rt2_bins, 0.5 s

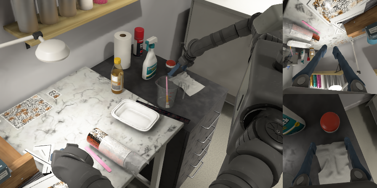R 431 -641 35, 36 -22 -91, -51 -86 0, 105. L 581 319 287, 47 -53 -71, 86 45 24, 22. Camera 201 778 1047, 23 -72 -65, -93 -35 6

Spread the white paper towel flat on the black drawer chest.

0 128 128 126 128 128 128 37 128 128 128 128 128 128 210
